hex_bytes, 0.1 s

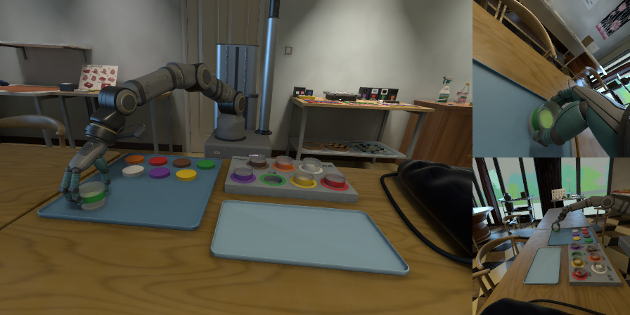R -307 264 433, 0 100 0, -44 0 -90, 45, tips 13 10 105, 20 68 105, 5 68 105. Base. Camera 299, 2 36 93, 100 -4 0

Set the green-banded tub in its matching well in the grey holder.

8067FC7C1800800800A01800800800800800800800800800800800800
